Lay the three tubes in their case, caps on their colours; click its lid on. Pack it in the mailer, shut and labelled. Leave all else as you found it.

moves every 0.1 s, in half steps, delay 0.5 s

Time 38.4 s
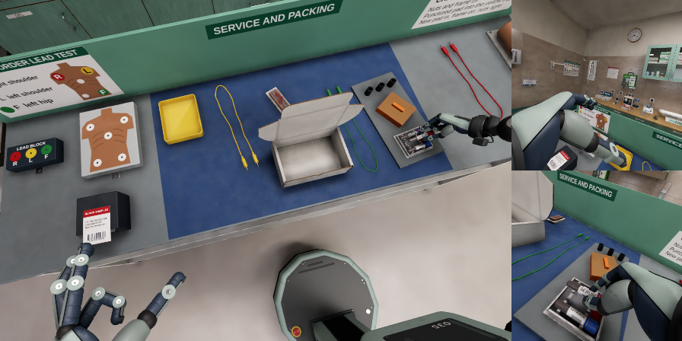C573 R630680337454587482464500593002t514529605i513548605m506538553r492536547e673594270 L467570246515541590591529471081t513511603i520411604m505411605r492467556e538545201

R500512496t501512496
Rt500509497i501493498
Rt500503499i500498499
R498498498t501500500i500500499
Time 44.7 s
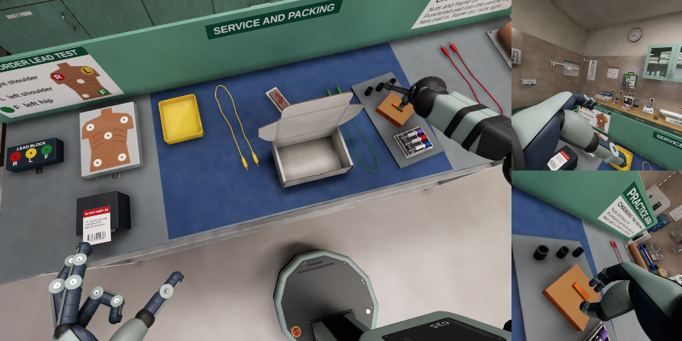C573 R615675363499600500566500575025t513520604i520558605m505558604r492534555e614598281 L466570246515542590591529471081t513511603i520411604m505411605r492467556e538545201

hold
hold
R504498496
hold
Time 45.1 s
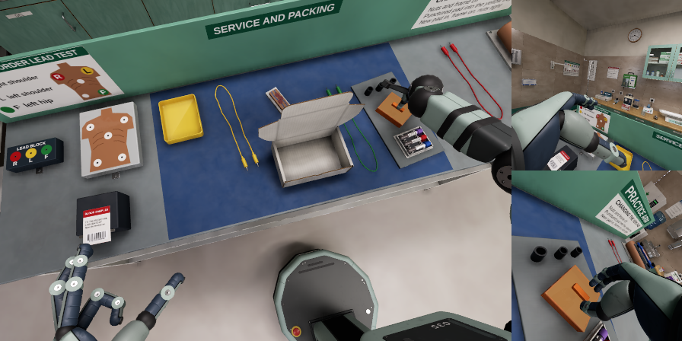C573 R615675363500600500568500573026t513520605i520558605m505559605r492534556e612599281 L466570246515541590591529471081t513511603i520411604m505411605r492467556e538545201

hold
R502498498
hold
R504504500t500502500m500499500
R506512504t500507499i500498500m500497499r500500499
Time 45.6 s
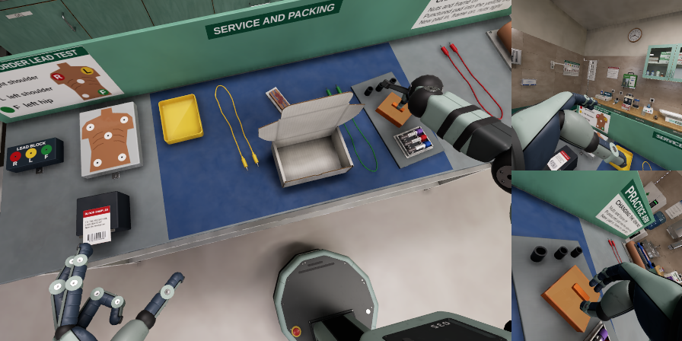C573 R616675363500600500568500573026t513520605i520558605m505559605r492534556e613599281 L466570246515541590591529471081t513511603i520411604m505411605r492467556e538545201

R508522508t500502500i500499500m500498500r499500500
R510532510t500503500i500499500m500498500r499500500
R508532508t500498500m501500500r500500501
R506526502
R502516498t500498500
hold
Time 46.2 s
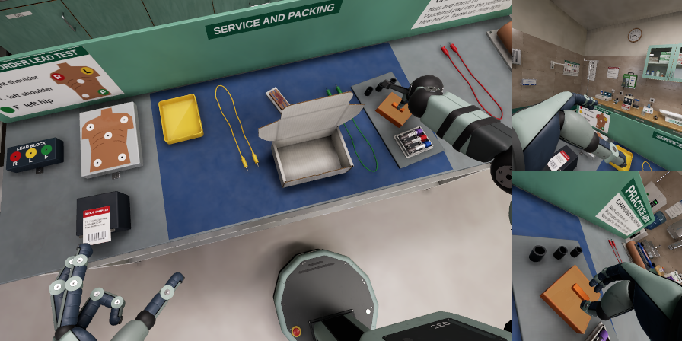C573 R616676364500600500568500573023t513522604i520558605m505558605r492534555e613601282 L466570246515541590591529471081t513511603i520411604m505411605r492467556e538545201

hold
Rt500501500i500499500m499499500
Rt500505500i500495500m499495500
hold
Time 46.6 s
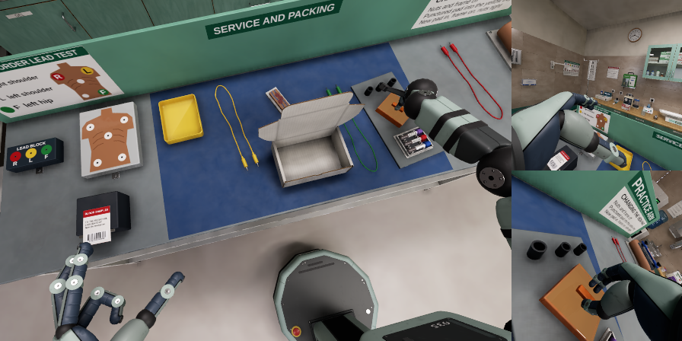C573 R618682366500600500568500573021t513523604i520557605m506556605r491534556e613608283 L466570246515541590591529471081t513511603i520411604m505411605r492467556e538545201

Rt500504500i500495500m500495500
Rt500504500i500495500m500495500
Rt500504500i500495500m500495500
Rt500499500i500495500m500497500
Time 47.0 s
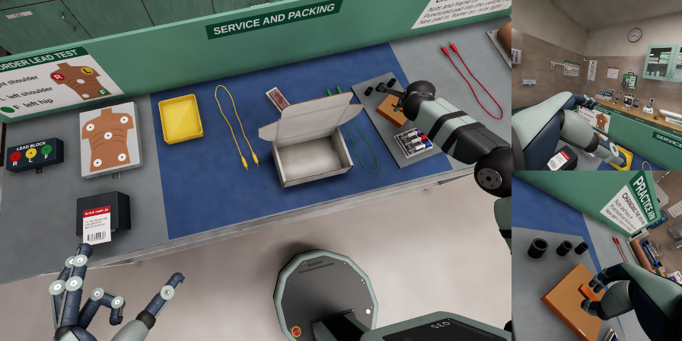C573 R618683366500600500568500573021t513523604i520557605m505556605r492534556e613608283 L466570246515541590591529471081t513511603i520411604m505411605r492467556e538545201

Rt500503499i500498499m500499499r500500499
Rt501509497i499497498m500497498r500500498
Rt502516495i499496498m500495497r500500497
Ri499494498m500494497
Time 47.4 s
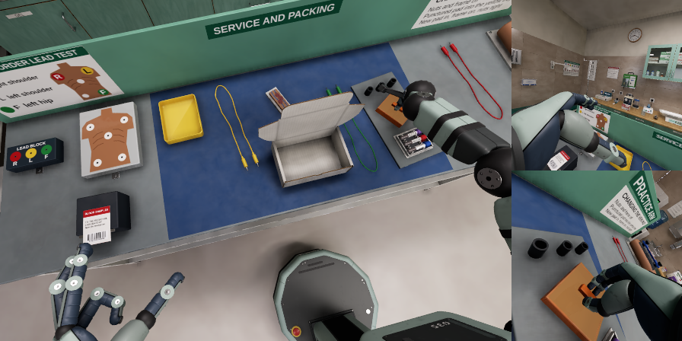C573 R618683366500600500568500573010t513527605i520550606m505550605r492534556e613608283 L466570246515541590591529471081t513511603i520411604m505411605r492467556e538545201

Rr500500498
Rr500500498
Rr500500498
Rr500500498
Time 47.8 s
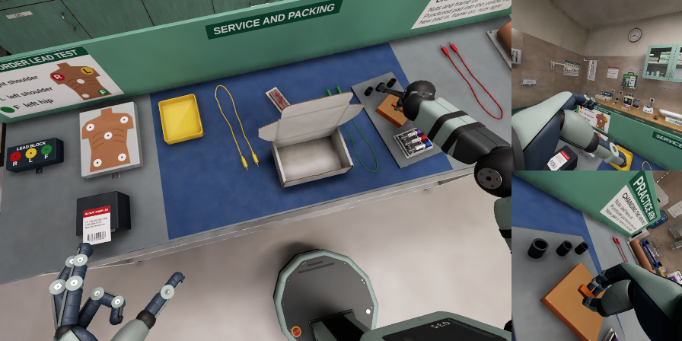C573 R618683366500600500568500573008t513528604i520549605m505549605r492534555e613608283 L466570246515541590591529471081t513511603i520411604m505411605r492467556e538545201

R502494498
R502480498r500500498
R504466494500498500500
R510462482500482500500e536438496
R516462466500460500500r500501498
R518474454500442502500
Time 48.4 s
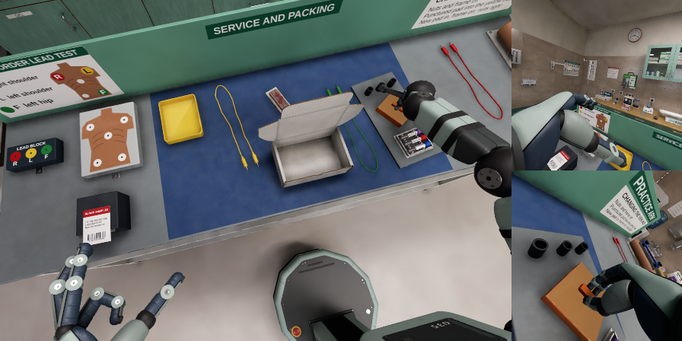C573 R618683366500600500568500573007t513529604i520549605m506549605r492534551e613608283 L466570246515541590591529471081t513511603i520411604m505411605r492467556e538545201

R520490444500430502500
R522498440500426502500
R520500440498426502500r500501499
R518504442498428500500
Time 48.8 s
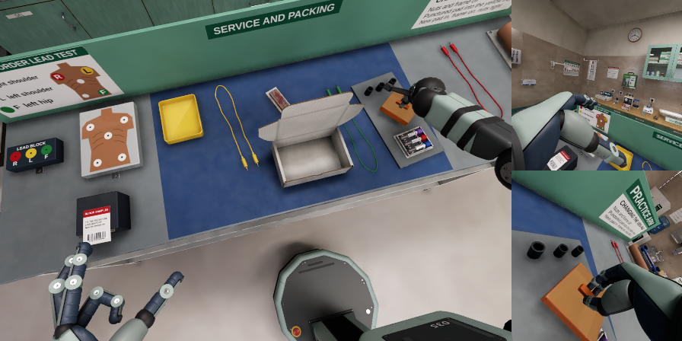C573 R619677364500600500561500580007t513529604i520549605m506549605r492534549e616601283 L466570246515541590591529471081t513511603i520411604m505411605r492467556e538545201

R518506444500428500500
R516506456500444502500
R510504470500462502500
R504502484500480500500
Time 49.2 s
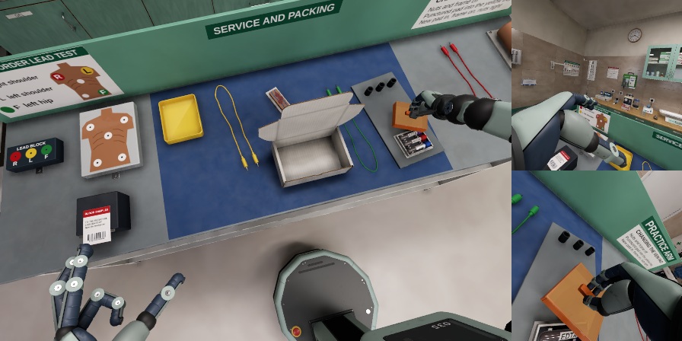C573 R623674353500600501514499599007t513529604i520549605m506549605r492535547e635582277 L466570246515541590591529471081t513511603i520411604m505411605r492467556e538545201

hold
hold
hold
hold
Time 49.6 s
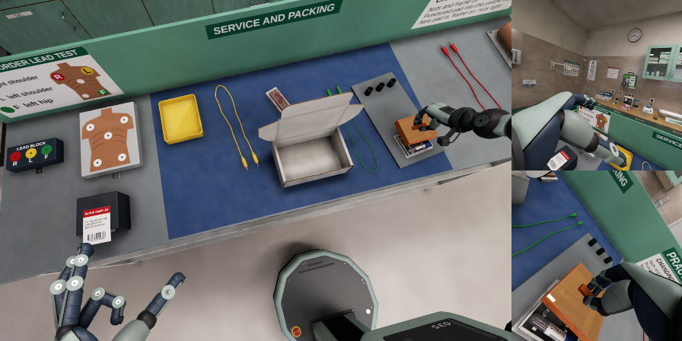C573 R626676343499600500469499595007t513529604i520549605m506549605r492536547e650577272 L467570246515541590591530471081t513511603i520411604m505411605r492467556e538545201

hold
R510498486504500506500
R518498474506500514500
R524500468508500520500
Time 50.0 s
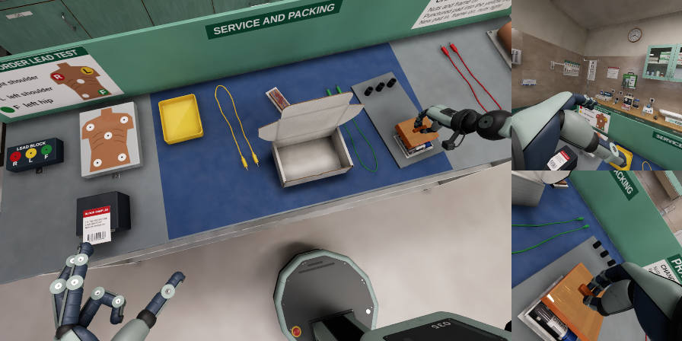C573 R627676342500600500464499593007t513529604i520549605m506549605r492536547e652577272 L466570246515541590591529471081t513511603i520411604m505411605r492467556e538545201

R522502468510500520500
R514512478
R502516490502500504500
R494512496
R490504496
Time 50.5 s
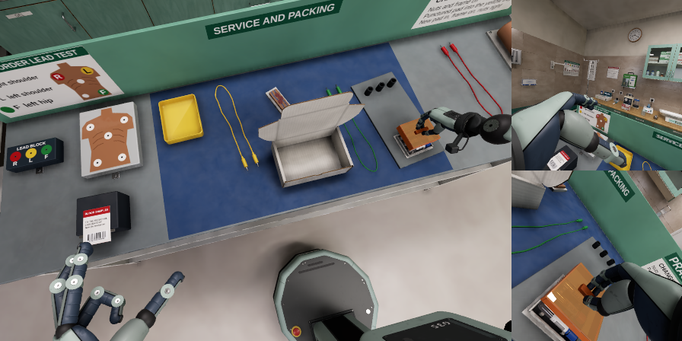C573 R628676339495600503464496593007t513529604i520549605m506549605r492536547e657577270 L466570246515541590591529471081t513511603i520411604m505411605r492467556e538545201

R488498494
R490498492
R490500494502500494500
R490502494504500488500
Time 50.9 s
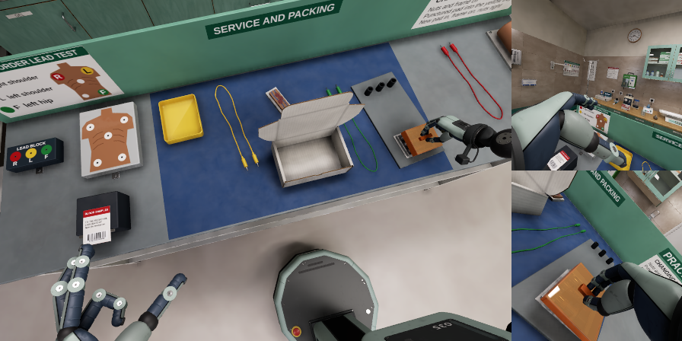C573 R631678335486599507465488593007t513529604i520549605m506549605r492536547e665580268 L467570246515541590591530471081t513511603i520411604m505411605r492467556e538545201

R490502494506500486500
R490502496506500488500
R492502500504498490500
R494500504
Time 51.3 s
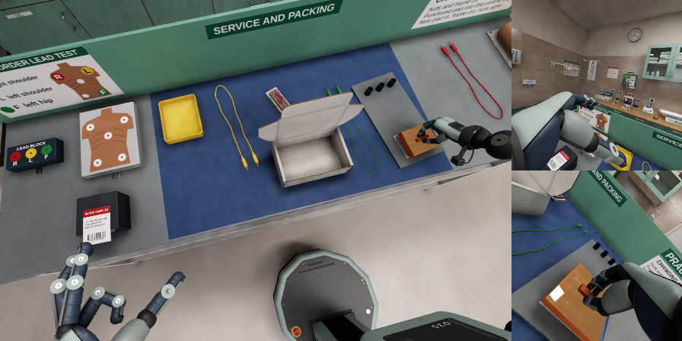C573 R629679335486599507465488593007t513529604i520549605m506549605r492536547e664580268 L466570246515541590591529471081t513511603i520411604m505411605r492467556e538545201

R496500506
R498500506500502498500
R498500506496502498500
R496500506490500496500
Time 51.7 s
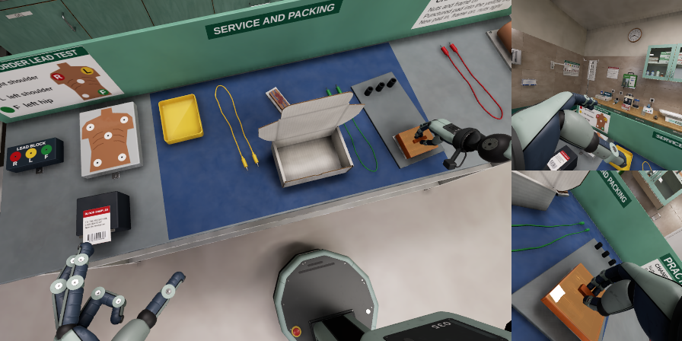C573 R628680334495599511464488592007t513529604i520549605m506549605r492536547e659578270 L466570246515541590591529471081t513511603i520411604m505411605r492467556e538545201

R496502504488500494500
R496504504488500496500
R498506502492500498500
R500506500496500498500
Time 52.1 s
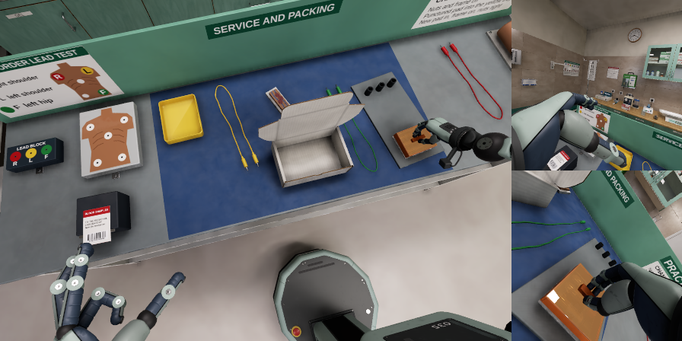C573 R627681336497599511463489592007t513529604i520549605m506549605r492536547e657579271 L467570246515541590591529471081t513511603i520411604m505411605r492467556e538545201

hold
hold
hold
R500506498
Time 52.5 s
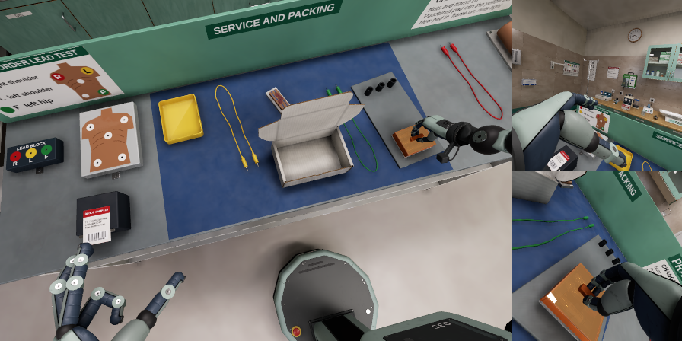C573 R626681337500600503463497593007t513529604i520549605m506549605r492536547e653579272 L466570246515541590591529471081t513511603i520411604m505411605r492467556e538545201

R500512498
R500516498
R500522496
R502526496
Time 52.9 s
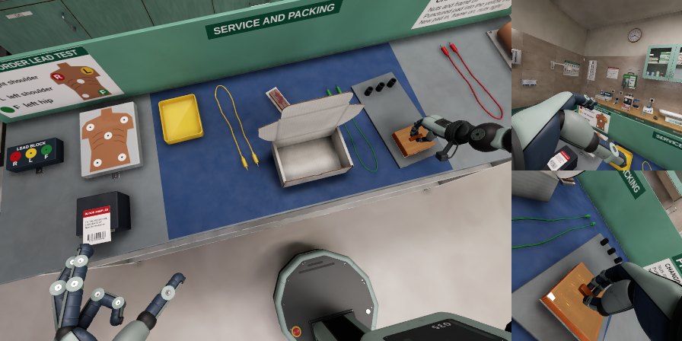C573 R626682337501600501463499593007t513529604i520549605m506549605r492536547e652579273 L466570246515541590591529471081t513511603i520411604m505411605r492467556e538545201

R502530496
hold
hold
hold
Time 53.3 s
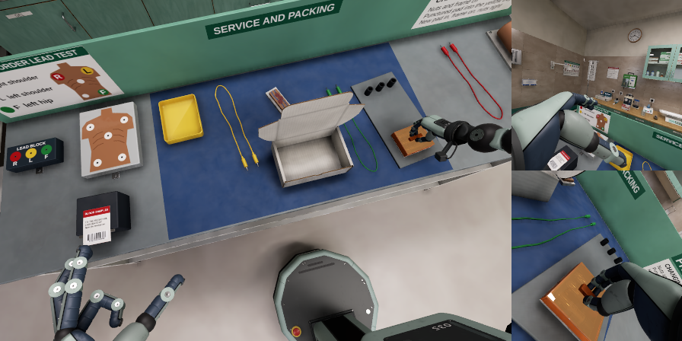C573 R626683337501600502463498593007t513529604i520549605m505548604r492536547e652580273 L466570245515541590591530471081t513511603i520411604m505411605r492467556e538545201

R504520496
R504512496
R502500496
R502486496
R502478496
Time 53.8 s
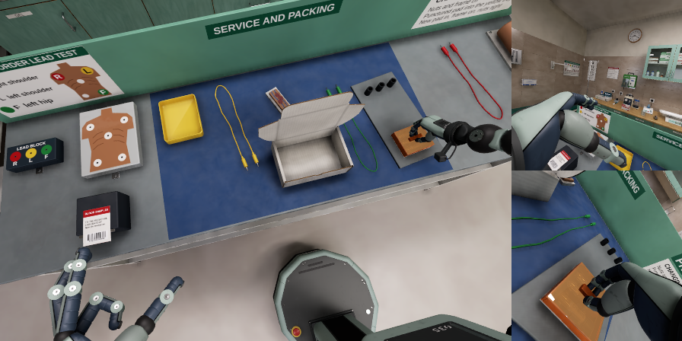C573 R626683337501600503463498593007t513529604i520548605m505548604r492536547e652581274 L466570245515541590591529471081t513511603i520411604m505411605r492467556e538545202

R500474496
R500482494
hold
hold
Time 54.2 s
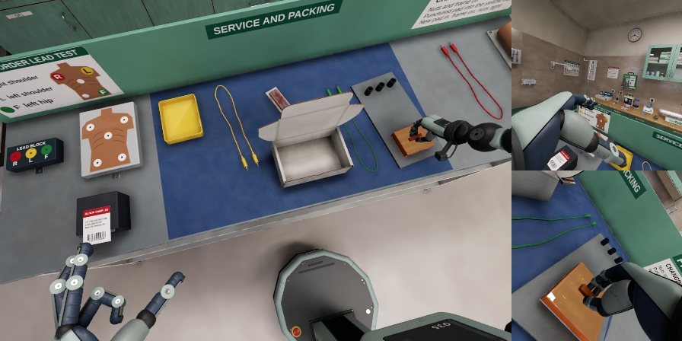C573 R626682337501600501463499593007t513529604i520549605m505549605r492536547e652580273 L466570246515542590591529471081t513511603i520411604m505411605r492467556e538545202

hold
hold
hold
R498496498
